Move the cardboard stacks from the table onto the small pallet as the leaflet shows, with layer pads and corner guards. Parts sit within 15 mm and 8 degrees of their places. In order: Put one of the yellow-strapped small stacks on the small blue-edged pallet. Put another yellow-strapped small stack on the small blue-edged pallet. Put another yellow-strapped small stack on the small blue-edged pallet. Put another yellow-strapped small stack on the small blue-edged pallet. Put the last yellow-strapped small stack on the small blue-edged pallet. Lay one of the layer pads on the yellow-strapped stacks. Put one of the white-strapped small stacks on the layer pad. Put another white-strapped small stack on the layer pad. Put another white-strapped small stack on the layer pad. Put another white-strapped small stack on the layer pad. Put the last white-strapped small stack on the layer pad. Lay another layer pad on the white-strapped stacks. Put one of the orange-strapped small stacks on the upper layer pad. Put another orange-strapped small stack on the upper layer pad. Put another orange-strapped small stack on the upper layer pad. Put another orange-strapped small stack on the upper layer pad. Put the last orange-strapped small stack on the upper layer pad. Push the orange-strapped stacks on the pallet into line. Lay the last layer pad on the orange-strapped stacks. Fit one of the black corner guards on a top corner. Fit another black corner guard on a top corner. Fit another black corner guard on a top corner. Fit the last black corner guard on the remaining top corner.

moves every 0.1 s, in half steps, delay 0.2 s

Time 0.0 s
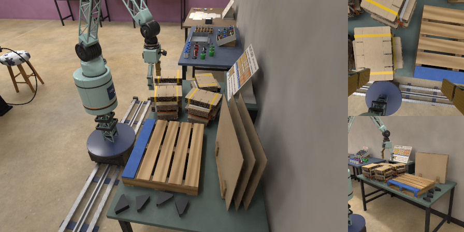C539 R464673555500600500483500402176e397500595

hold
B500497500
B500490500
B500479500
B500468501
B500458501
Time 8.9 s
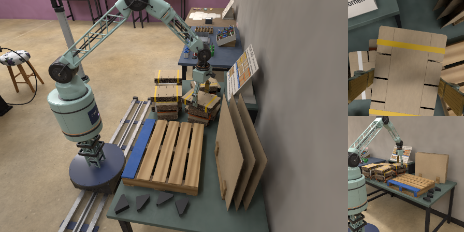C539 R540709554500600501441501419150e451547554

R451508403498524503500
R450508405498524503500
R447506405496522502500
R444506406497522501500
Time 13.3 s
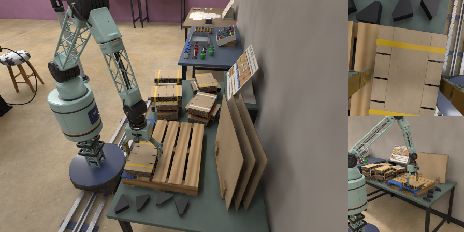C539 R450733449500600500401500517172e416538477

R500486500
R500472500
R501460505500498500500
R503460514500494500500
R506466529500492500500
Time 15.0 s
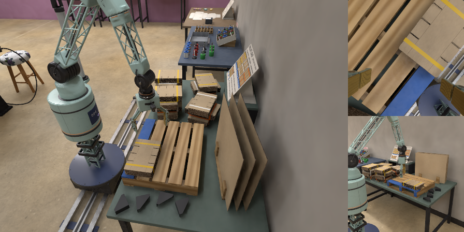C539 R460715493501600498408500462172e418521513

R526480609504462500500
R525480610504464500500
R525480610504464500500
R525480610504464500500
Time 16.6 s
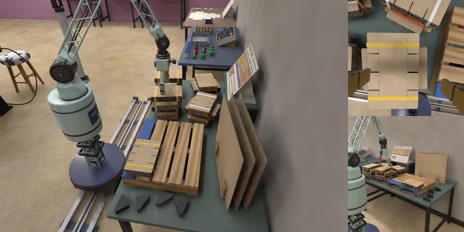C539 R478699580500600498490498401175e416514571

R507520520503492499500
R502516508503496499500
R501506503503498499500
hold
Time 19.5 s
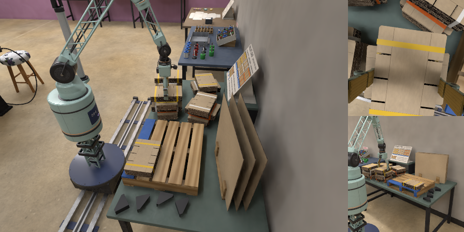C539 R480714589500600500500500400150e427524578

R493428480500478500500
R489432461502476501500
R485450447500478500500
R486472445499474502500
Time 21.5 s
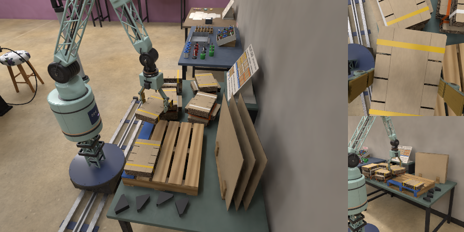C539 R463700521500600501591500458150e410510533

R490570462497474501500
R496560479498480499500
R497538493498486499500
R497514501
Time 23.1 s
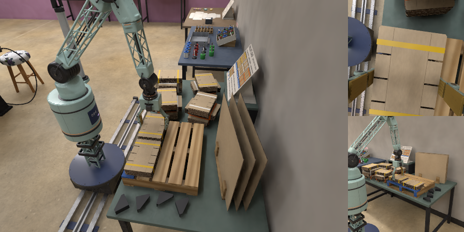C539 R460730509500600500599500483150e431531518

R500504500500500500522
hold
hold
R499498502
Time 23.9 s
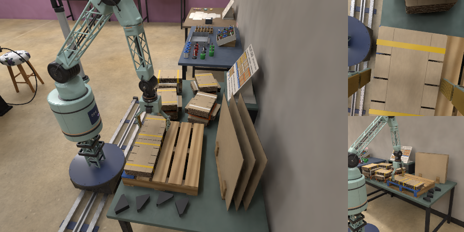C539 R460732508500600500599500483173e433533517

R500488500
R500472500
R500460507
R502458515500504500500
R505466531500508500500
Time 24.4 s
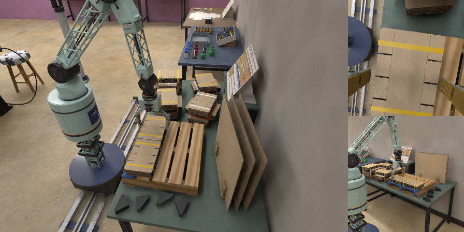C539 R460728508500600500599500483173e431531518

R507476546500510500500
R511484560501518503500
R512488570501524503500
R514484585502526501500
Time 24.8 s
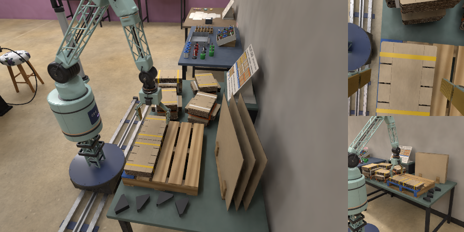C539 R461722516501600500597499477173e426525525

R515482600503528499500
R516480610503528499500
R517482612503528499500
R519482612503528499500
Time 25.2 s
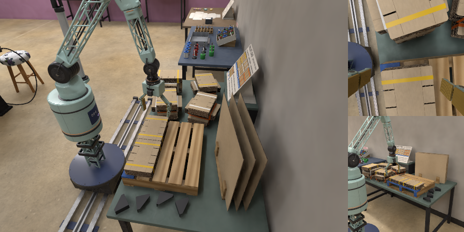C539 R464718535500600499590499457173e426522539

R518482611503528499500
R518482611504528500500
R517482612504528500500
R517480612504528500500
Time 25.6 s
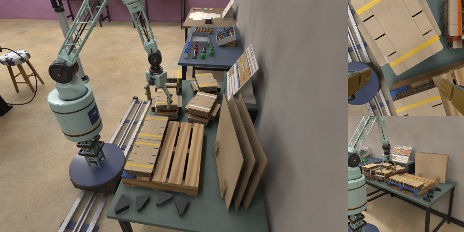C539 R467714559500600498579498438173e425520557

R517482612504528500500
R518482611505528499500
R518482611507528500500
R519480612507528500500
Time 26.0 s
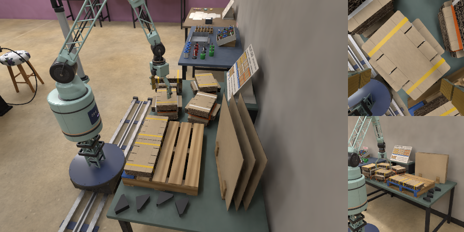C539 R471710583500600497563498423173e422519573

R519482612504528500500
R518482614504528500500
R518482614504526500500
R518482611504526500500
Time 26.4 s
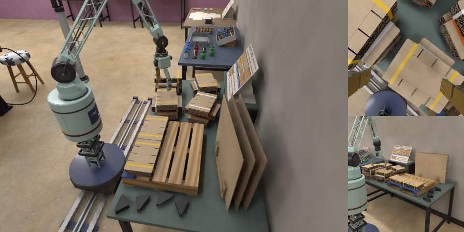C539 R474706606500600498545498411173e419519587

R518482611504528500500
R518482611505528499500
R519482609505528499504
R516486594504526500500
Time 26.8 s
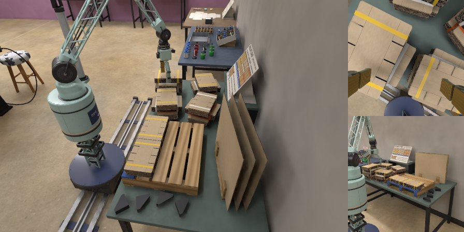C539 R478702630500600498525498403173e416521600

R513490575504526500500
R511498563505520499500
R509506555505514499500
R507516539503510499500
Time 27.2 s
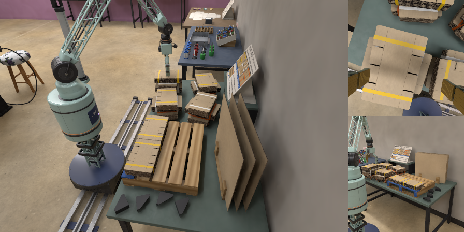C539 R480699649500600498505498400176e415524610

R506522522503508499500
R502516508
hold
hold
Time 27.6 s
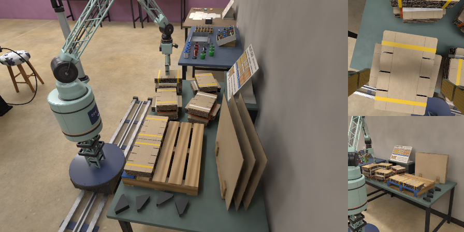C539 R482702656500600499498499400176e417528616

hold
R501512503
R502524504500502500500
R504540505
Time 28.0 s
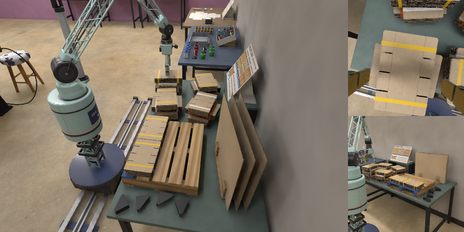C539 R482703656500600500498500400176e417528615

R502548504
R501544503
R500532500
R498516499
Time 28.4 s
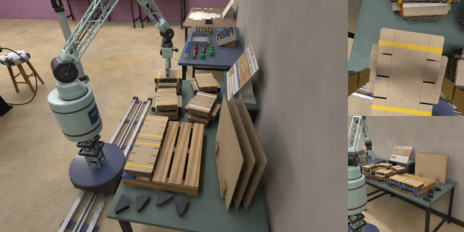C539 R482712657500600499497499400176e421533618

hold
hold
hold
hold
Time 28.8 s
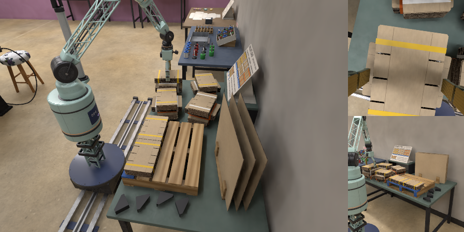C539 R482715657500600500497500400176e423535619

hold
R502500501
hold
hold
hold
R500500500500500500465
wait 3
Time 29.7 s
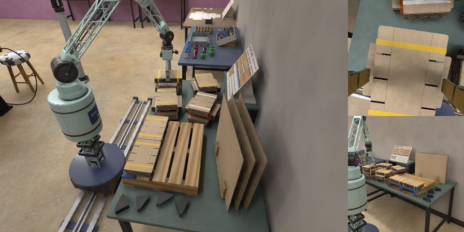C539 R482715657500600500497500400175e422535619

hold
hold
R500494500
R500484500
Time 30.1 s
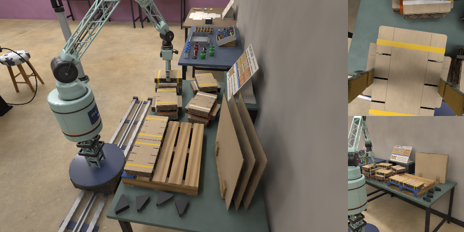C539 R482714657500600500497500400151e422535619

R501474494
R505468480
R510472452502502501500
R516482423
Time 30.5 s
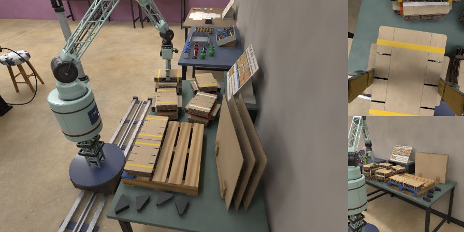C539 R482711657500600500497500400150e421533618

R518490404502504501500
R519496395
R520498393497504501500
R521498394
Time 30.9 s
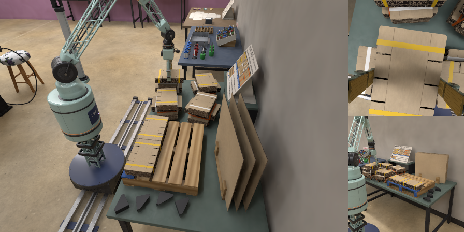C539 R485707642500600502496502400150e422529608

R521496394496502500500
R521496391496502500500
R521498391496504500500
R522498392
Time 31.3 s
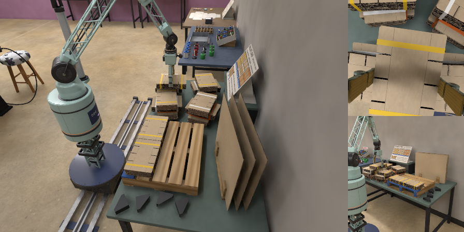C539 R490707619500600502494502400150e426527594

R521498394
R520496393496504500500
R520498393
R521498391
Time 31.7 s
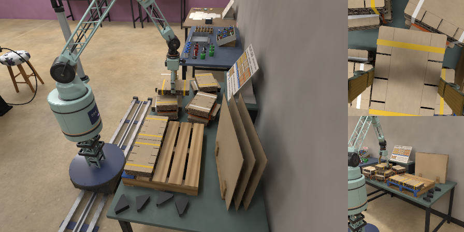C539 R495707596500600502492502400150e429526579

R522498392498502499500
R522498392498504499500
R521498391496504500500
R522498392496504500500
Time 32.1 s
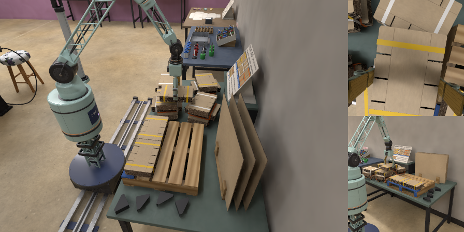C539 R500706573500600502490502401150e431526565

R522496392
R522498392
R522498392497504498500
R521498391
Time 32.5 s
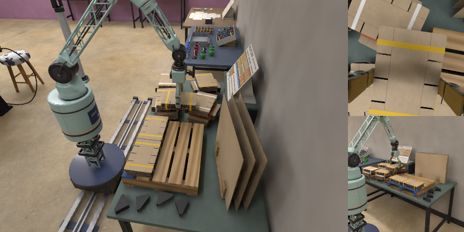C539 R504706550500600502488502401150e433527551

R522500392496504500500
R522506392496504500500
R520522405496504500500
R515540425
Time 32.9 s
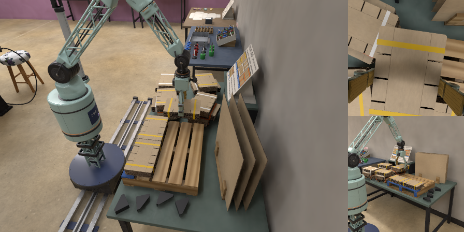C539 R509706527500600502485502401150e435530537

R510550452497502498500
R506542478
R502524497
hold
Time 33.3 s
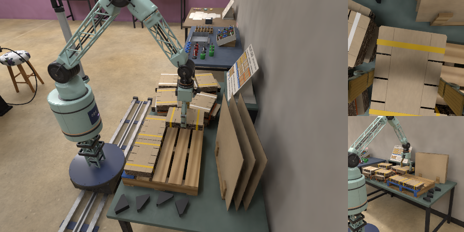C539 R513714510499600502483501401150e440538526

hold
hold
hold
R501512498
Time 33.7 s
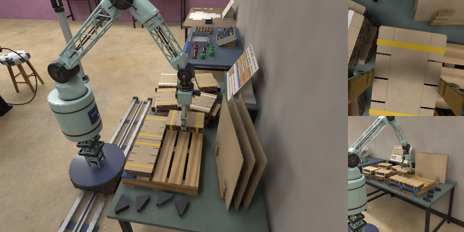C539 R513717510500600500483500401150e442539527

R501526498
R500544500
R497552501
R493550500
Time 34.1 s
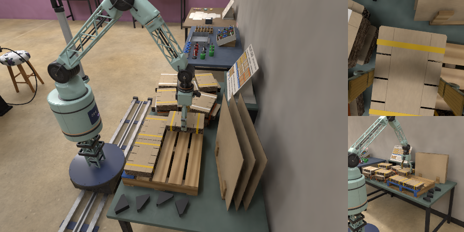C539 R513720509500600500483500401150e443541526

R487540502
R489526503
R495516501
R497508501
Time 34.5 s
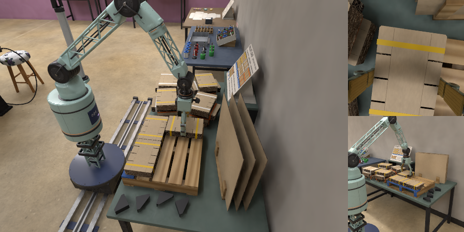C539 R512730510500600500483500401150e448547525

R500504500500500500521
hold
R500500500
hold
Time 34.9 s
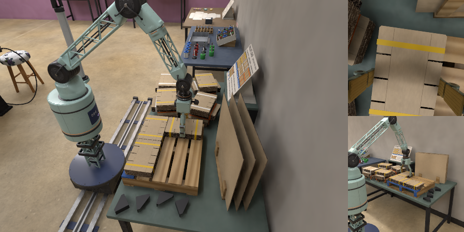C539 R511732510500600500483500401150e449548525

hold
hold
hold
hold
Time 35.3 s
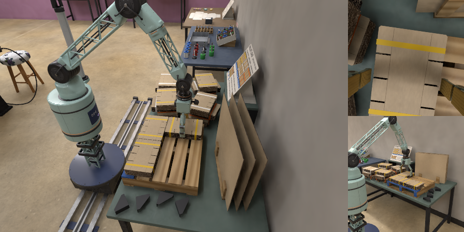C539 R511732510500600500483500401172e449548525

R500488500
R500470500500502500500
R499442502500510500500
R498422508500518500500
R491412523502526501500
R486414538502532501500
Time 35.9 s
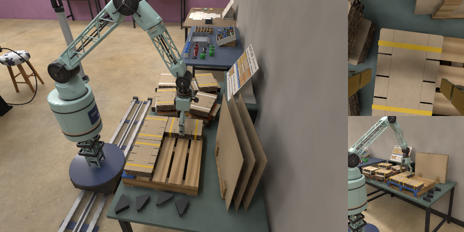C539 R511726510501600500480500402172e445544525

R481436547501532503500
R480458549501528503500
R482478550501530503500
R481488551501534503500
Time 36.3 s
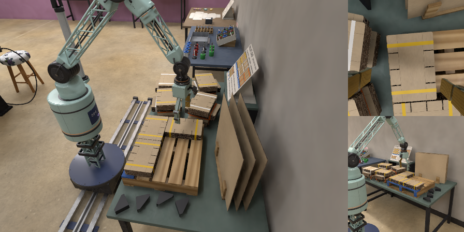C539 R508709517501600500459501409172e435532532

R477494561501536503500
R472498574503536502500
R466502589502536501500
R462506599502536501503
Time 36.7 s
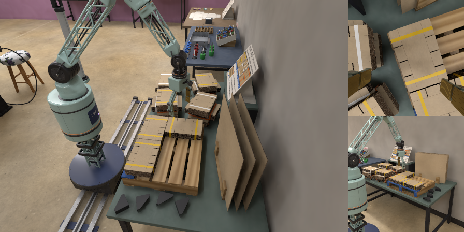C539 R504706528501600499438500422172e432527539

R461508605502536501500
R462504603503536502500
R462506603503536502500
R462508603503536502500
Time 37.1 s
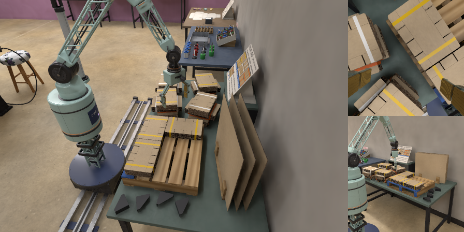C539 R496706549501600499419500442175e429524551

R461508600503536502500
R464506595503534502500
R470506578503534502500
R477506558503530502500
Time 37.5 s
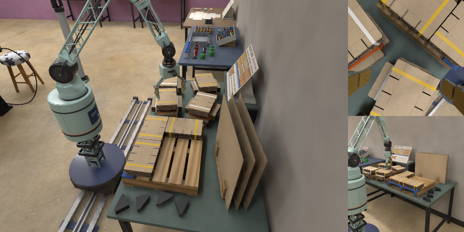C539 R487708570501600499406500467175e427522565

R483512548504522500500
R485518545504516500500
R489524531503512502500
R492524516503508502500
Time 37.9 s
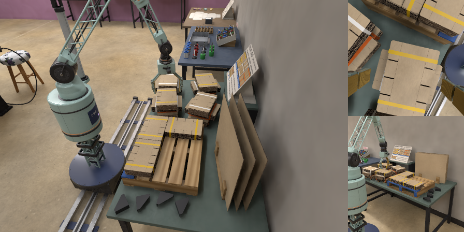C539 R482710584501600499401501489175e425522575

R496516507
hold
hold
R500498500500500500500
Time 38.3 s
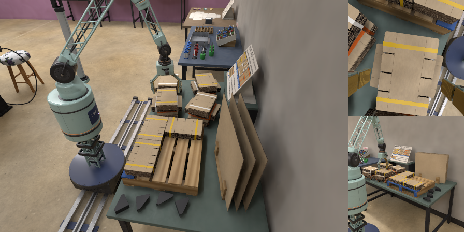C539 R480714589500600500400500496175e428524578

hold
hold
R501514498
R500528500
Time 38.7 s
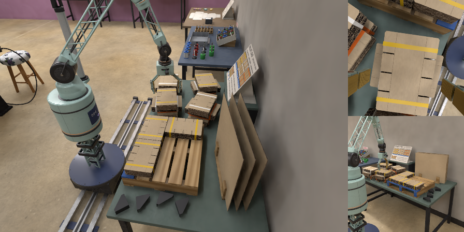C539 R480714589500600500400500496175e427524578

R500542500
R498546499
R500544500
R500534500501502498500
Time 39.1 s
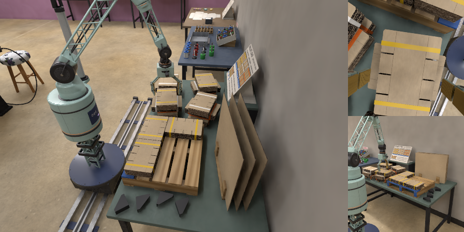C539 R480719589500600500400500496175e431528578

R500516500
hold
hold
R500500500
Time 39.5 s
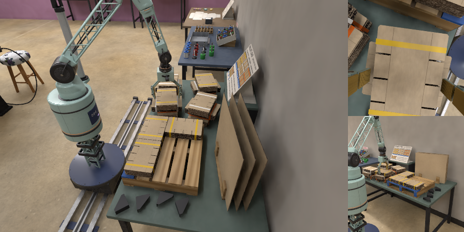C539 R480726589500600500400500497175e436532579

R500500500500500500466
hold
hold
hold
